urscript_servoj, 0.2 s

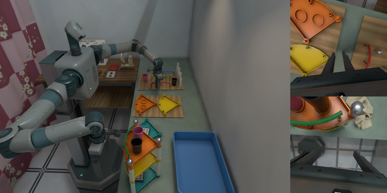R joints 82 96 -71 116 95 -99 21, 384 -579 256, 0 0 -100, 0 -100 0, 128. L joints 76 58 -88 107 80 -82 -104, 562 353 78, 0 -1 -100, -44 90 -1, 30. Torso joints 753. Base. Camera 668 -1091 1031, -12 80 -59, 99 14 -2
servoj([1.4268, 1.6718, -1.2459, 2.0331, 1.6651, -1.7260, 0.3717]) # right
rq_move(0) # right
servoj([1.3269, 1.0158, -1.5412, 1.8648, 1.3973, -1.4292, -1.8228]) # left
rq_move(196) # left
set_torso([0.753])
set_base([0.000, 0.000, 0.0000])

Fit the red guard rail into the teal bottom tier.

servoj([1.3271, 1.1056, -1.5333, 1.7620, 1.4241, -1.4136, -2.1897]) # left
set_base([0.000, 0.000, 0.0001])
